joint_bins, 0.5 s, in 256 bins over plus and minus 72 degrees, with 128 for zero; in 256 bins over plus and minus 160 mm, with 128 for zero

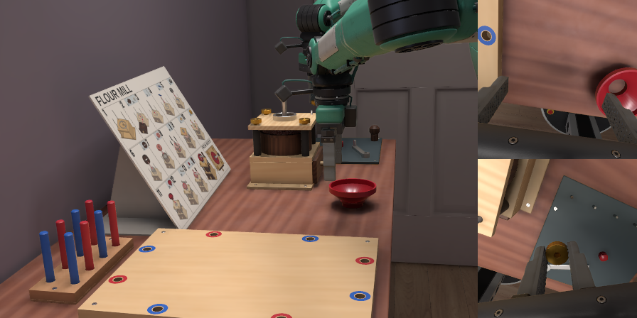R joints 106 47 -112 116 -85 76 -147, 515 -213 970, 0 0 -100, 54 -84 0, 24. L joints 99 59 -112 130 -96 76 -109, 428 248 925, 0 0 -100, -1 -100 0, 110. Torso joints 637. Base. Camera 317 1379 1253, 24 -93 -26, -97 -24 -6

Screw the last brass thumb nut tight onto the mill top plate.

127 111 136 124 132 131 107 1 128 128 128 128 128 128 128 255 128 128 128 128
